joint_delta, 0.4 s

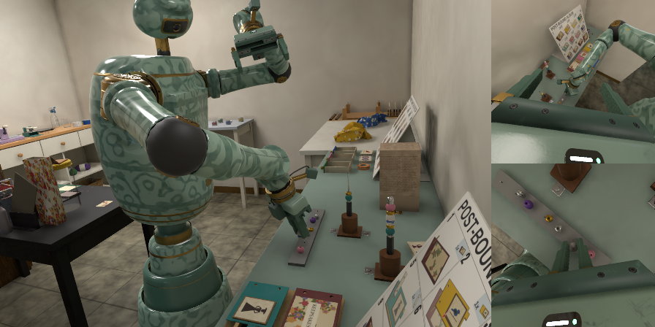R joints 82 52 -107 119 -144 61 23, 436 -172 827, 27 25 -93, 64 -77 -2, 16. L joints 99 23 -54 126 -123 85 -1, 364 -66 1251, 26 -79 -56, -96 -22 -15, 110. Torso joints 318. Base. Camera 483 -941 1232, -21 94 -27, 98 18 -11

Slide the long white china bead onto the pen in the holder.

R604468542481633575409496 L498501499501499499500500 T501
